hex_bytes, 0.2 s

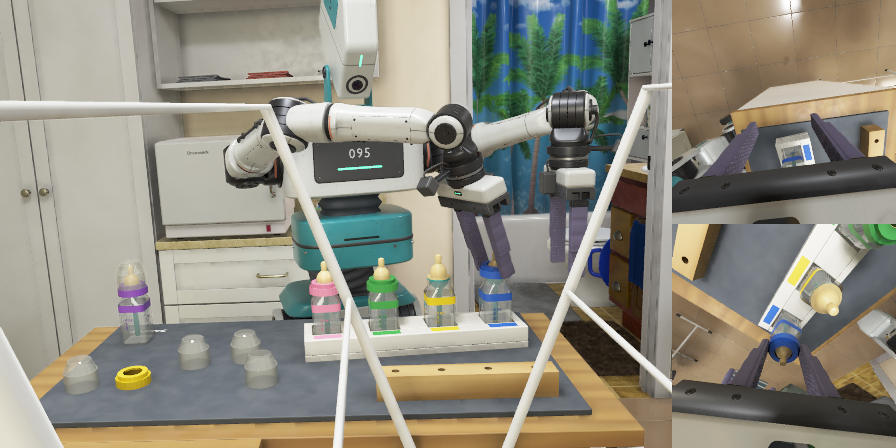R 259 283 1057, 30 94 16, -46 0 89, 52. L 385 284 1061, 0 100 0, -4 0 -100, 90. Base. Camera 1285, -1 18 98, 100 5 0

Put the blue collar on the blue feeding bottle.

8008008008008008008298008008008008008004BC800800800
